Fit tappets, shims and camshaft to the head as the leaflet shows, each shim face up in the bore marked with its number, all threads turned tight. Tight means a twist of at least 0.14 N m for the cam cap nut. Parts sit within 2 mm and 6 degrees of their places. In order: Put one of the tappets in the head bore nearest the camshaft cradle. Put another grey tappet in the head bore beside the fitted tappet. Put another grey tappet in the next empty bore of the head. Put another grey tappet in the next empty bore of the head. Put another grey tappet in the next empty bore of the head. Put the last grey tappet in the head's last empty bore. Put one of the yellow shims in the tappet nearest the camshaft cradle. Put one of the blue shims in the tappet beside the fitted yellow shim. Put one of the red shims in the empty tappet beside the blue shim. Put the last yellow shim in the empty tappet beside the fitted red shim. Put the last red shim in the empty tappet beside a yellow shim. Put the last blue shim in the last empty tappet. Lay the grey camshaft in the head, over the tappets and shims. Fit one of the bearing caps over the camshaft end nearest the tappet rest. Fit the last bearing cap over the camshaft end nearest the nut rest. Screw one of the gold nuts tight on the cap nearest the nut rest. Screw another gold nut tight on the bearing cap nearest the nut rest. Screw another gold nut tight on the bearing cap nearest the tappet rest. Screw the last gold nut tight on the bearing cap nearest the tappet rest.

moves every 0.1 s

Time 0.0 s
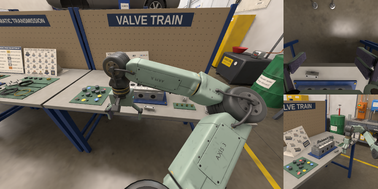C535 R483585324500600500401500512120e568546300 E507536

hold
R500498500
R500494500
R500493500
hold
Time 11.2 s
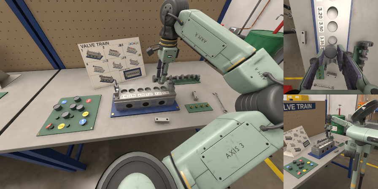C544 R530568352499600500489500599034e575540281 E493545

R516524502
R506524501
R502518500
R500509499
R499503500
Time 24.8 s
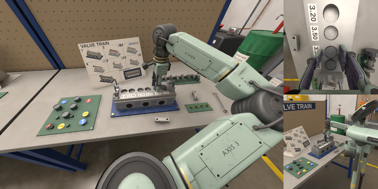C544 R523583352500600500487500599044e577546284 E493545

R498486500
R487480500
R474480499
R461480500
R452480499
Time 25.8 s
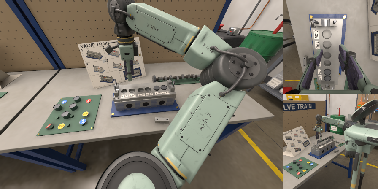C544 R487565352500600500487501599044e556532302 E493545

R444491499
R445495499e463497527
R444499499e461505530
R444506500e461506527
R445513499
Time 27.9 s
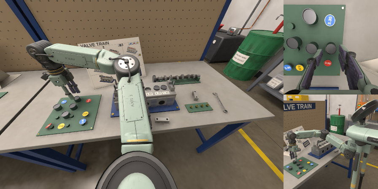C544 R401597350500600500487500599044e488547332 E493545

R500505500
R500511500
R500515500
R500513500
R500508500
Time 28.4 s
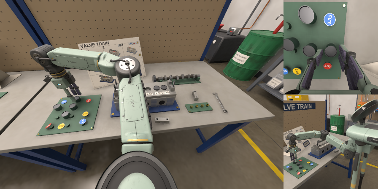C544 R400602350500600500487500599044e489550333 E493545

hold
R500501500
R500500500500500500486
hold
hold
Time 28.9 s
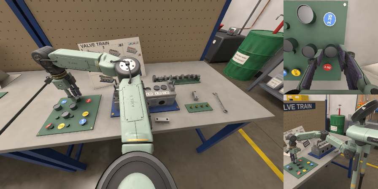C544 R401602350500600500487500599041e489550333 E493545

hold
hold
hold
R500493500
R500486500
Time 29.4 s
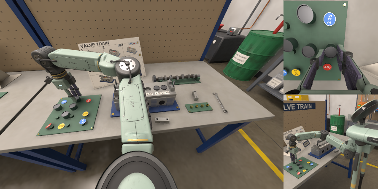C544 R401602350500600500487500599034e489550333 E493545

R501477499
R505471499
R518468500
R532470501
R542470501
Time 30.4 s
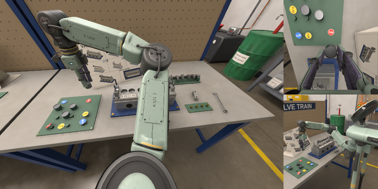C544 R429574350499600501487499599034e515536326 E493545

R548470500
R550470500
R552474500
R554479501
R555488501
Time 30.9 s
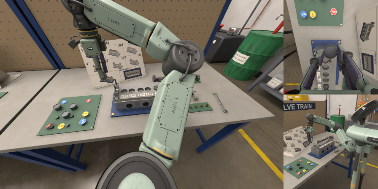C544 R456559351499600501487499599034e534533318 E493545

R556495501
R556503500
R557509500
R554515500e540512475
R554519501e538507470
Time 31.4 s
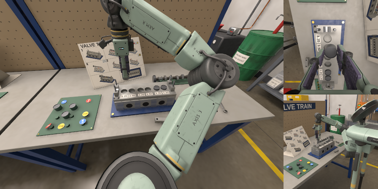C544 R485560351499600500487500599034e555538308 E493545

R553522501e536508468
R551523501e532506466
R545525500e528508469
R536524499e522511477
R521521500
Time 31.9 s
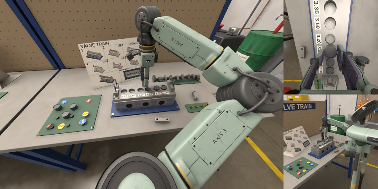C544 R508573351499600500487500599034e570543293 E493545

R510517501
R502509500
hold
hold
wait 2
R500501500
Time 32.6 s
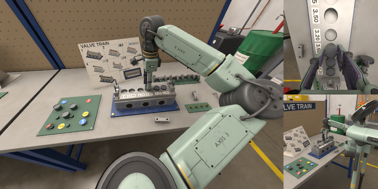C544 R511577351500600500487500599034e572546292 E493545

R500503500
R500504500
R500505500
R500505500
R500505500
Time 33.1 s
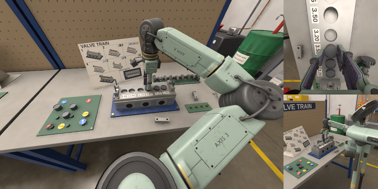C544 R511579351500600500487500599034e573547292 E493545

R500505500
R500505500
R500505500
R500505500
R500505500
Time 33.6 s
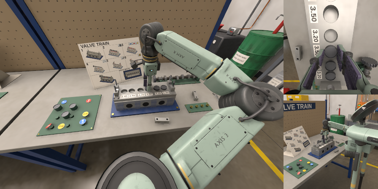C544 R511582351500600500487500599034e573548292 E493545

R500504500
hold
hold
R500501500500500500510
hold
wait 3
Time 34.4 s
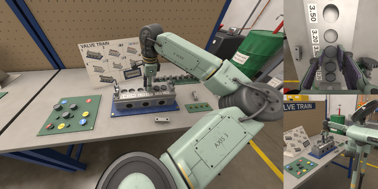C544 R511583351500600500487500599035e574549292 E493545

hold
hold
hold
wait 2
R500493500
R498486500
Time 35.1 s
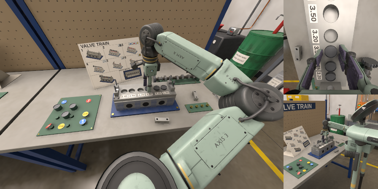C544 R511583351500600500487500599044e574548291 E493545

R488479499500499500500
R476476497
R463475495500498500500
R455476493500497500500
R450477493500497500500
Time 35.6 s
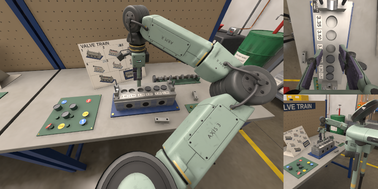C544 R495570349500600500484500599044e565540298 E493545

R448478493500497500500
R447482493500497500500
R445486492500497500500
R446493492500497501500
R445499492500497501500e463500527
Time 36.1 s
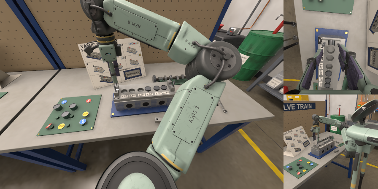C544 R468562345500600500479500598044e547530309 E493545

R446508492500497501500e463506528
R446515493500497500500e462505525
R449520493e464504521
R451524493501497501500e464516525
R451528493e463520525
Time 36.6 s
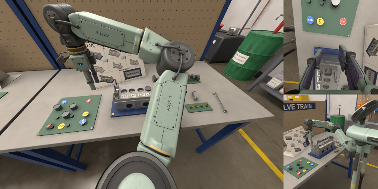C544 R443570341500600500475500597044e527534322 E493545

R452529494500497501500
R451528494500497501500
R452528494500497501500
R452528494501497501500
R452529494501497500500
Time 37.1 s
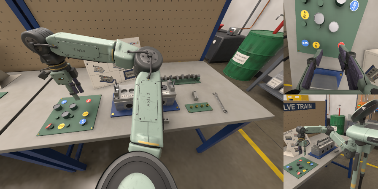C544 R416586337500600500469500595044e507540329 E493545

R454527494
R460525495500498501500
R474522497
R488517499
R497510500
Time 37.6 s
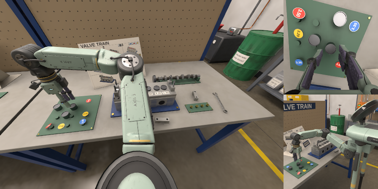C544 R402596335500600500467500594044e491545331 E493545

hold
hold
hold
R500505500
R501511500
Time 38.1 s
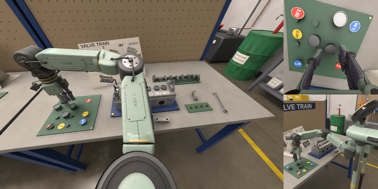C544 R402598335500600500467500594044e492546332 E493545

R501515500
R501513500500499500500
R500507499
R500503500
hold
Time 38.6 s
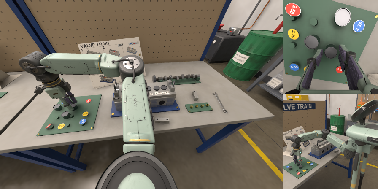C544 R402603335500600500466500594044e492548333 E493545

R500500500500500500487
hold
hold
hold
hold
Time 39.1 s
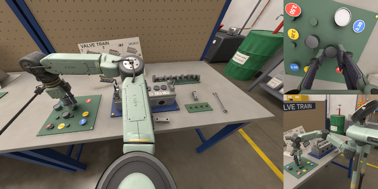C544 R402603335500600500466500594034e492548332 E493545

hold
R500493500
R501485500
R502476501
R506471501500501500500
R519470503
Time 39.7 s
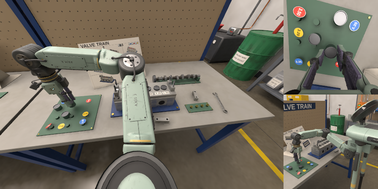C544 R403594335500600500467500594034e493545331 E493545

R533469505500502500500
R543470506500503500500
R546470506500503499500
R547470507499503499500
R549468507499503499500
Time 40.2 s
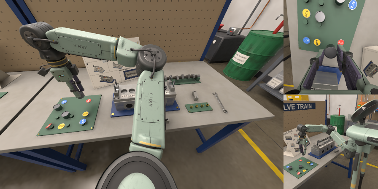C544 R423579338499600500471499596034e511538328 E493545

R549468507500503499500
R548469507500503499500
R548470507499503499500
R549471508499503499500
R551475507500503499500
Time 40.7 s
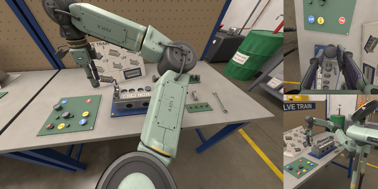C544 R448563342499600500476500597034e530533320 E493545

R554480508500503500500
R555489508500503500500
R557497509499504499500
R555506508499503499500
R554515508500503499500e539511476
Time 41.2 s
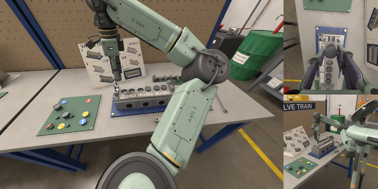C544 R476558346499600500482500598034e550537311 E493545

R551523508500503499500e538508471
R548528507500503499500e534513474
R541530506500503500500e529515478
R531529505500502500500e523506477
R519524503e514501483
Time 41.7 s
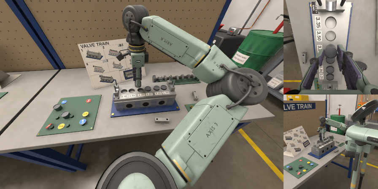C544 R498572349499600500487500599034e566543298 E493545

R508517501
R502509500
R501504500
hold
hold
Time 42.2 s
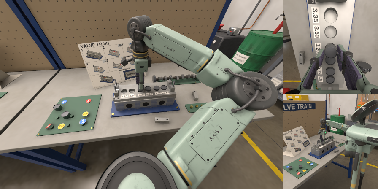C544 R501577350500600500487500599034e568544296 E493545

hold
R499500499
R499501499
R499503499
R500505500
R500506500
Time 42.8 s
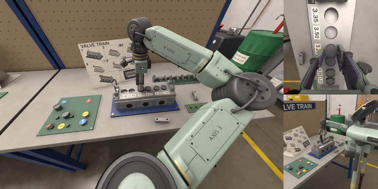C544 R500578349500600500486500599034e568544297 E493545

R500505500
R500505500
R500505500
R500505500
R500505500
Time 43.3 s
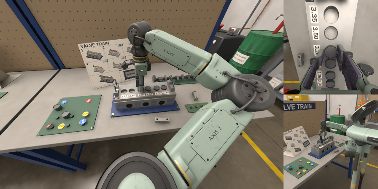C544 R500581350500600500486500599034e569546297 E493545

R500505500
R500505500
R500503500
hold
R500500500
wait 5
R500500500500500500510
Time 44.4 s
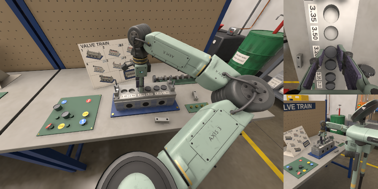C544 R500583350500600500487500599034e569546297 E493545

hold
hold
hold
hold
hold
R500493500
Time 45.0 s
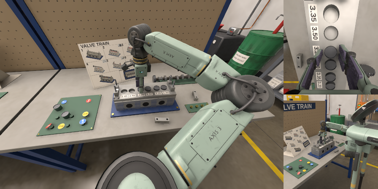C544 R500583350500600500487500599044e569546297 E493545

R497485499
R488476497
R476471494
R464468490
R456468488
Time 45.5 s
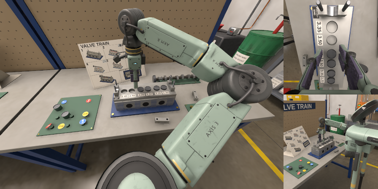C544 R492571347500600500487500599044e563539300 E493545

R450473486
R447481485
R445490485e464488522
R445499485e464498527
R443507485e462502528
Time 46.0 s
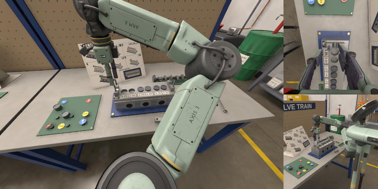C544 R468562341500600500487500599044e545530310 E493545

R444514485e460508530
R446520485e461510527
R448524486e462510523
R449526487e459516524
R449528487e457518523
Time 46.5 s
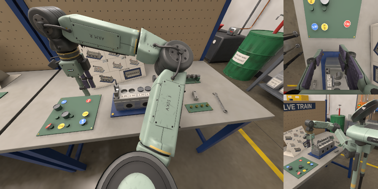C544 R440571333501600500487500599044e524535323 E493545

R451528487
R449529486
R449528486
R449528487
R454526488
